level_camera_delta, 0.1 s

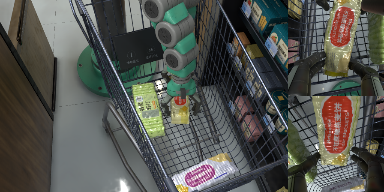R 128 755 470, 10 97 -21, 99 -8 8, 78, tips 0 -48 145, 12 47 147, -12 47 147. L 125 765 607, 2 94 -35, -99 -3 -16, 39, tips 0 28 146, 12 -28 147, -12 -27 146. Camera 1307, 0 82 58, 100 0 0

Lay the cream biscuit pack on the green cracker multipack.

R500509501499504500500t500499500i500501500m500500500 L500500500500500500497t500498499i500501500m500502499
